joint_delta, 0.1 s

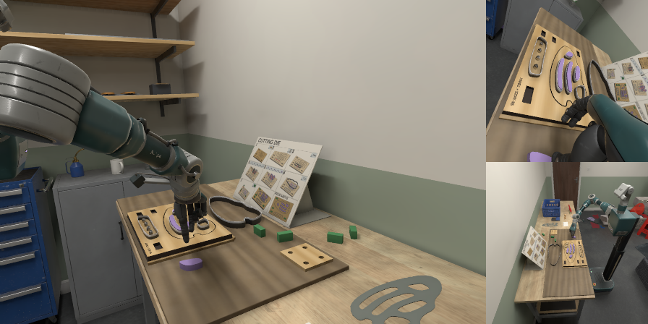R joints 102 68 -128 111 110 -31 -41, 453 -197 95, 0 -1 -100, 40 92 -1, 47, tips 15 16 125, 24 78 126, 6 78 125, -10 40 66, -21 39 60. Torso joints 820. Base. Camera 244 -917 416, 46 87 -19, 88 -48 -5

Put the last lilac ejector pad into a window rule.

R405522583433608412259501t500500500m500500500r500500500l500500500 T501 B500500500
